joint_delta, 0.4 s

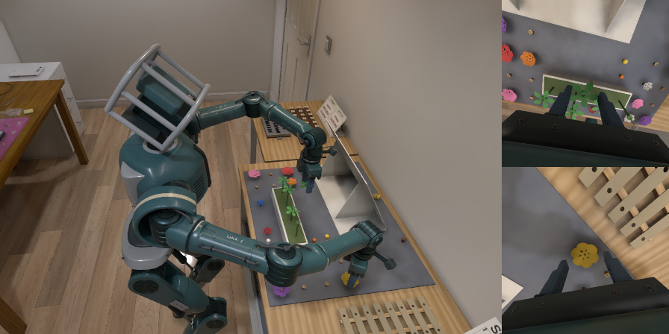R joints 87 32 -100 56 -85 80 -126, 599 -277 58, -1 0 -100, -50 -86 1, 65. L joints 99 14 -95 75 -81 90 -119, 516 31 181, 0 0 -100, 0 -100 0, 48. Torso joints 383. Base. Camera 174 -807 1000, 12 76 -64, 99 -14 2

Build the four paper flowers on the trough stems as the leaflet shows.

R496501499502497492502500 L507373517465511504594497 B500500500
